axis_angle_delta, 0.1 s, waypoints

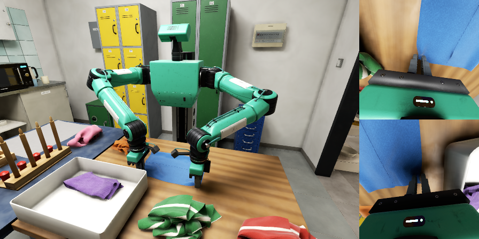R 641 3 13, -5 0 -100, 100 -1 -5, 12. L 647 261 13, -5 0 -100, -100 0 5, 11. Base. Camera 1189 341 516, -89 -26 -38, -28 96 0

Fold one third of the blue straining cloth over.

right position: -0.4 0.0 -0.3; rotation: 0.35 0.93 0.12 1.1; gripper: 1.1
left position: -0.4 0.1 -0.3; rotation: 0.03 -0.70 0.71 0.2; gripper: 1.0
base: 0.0 -0.1 0.0
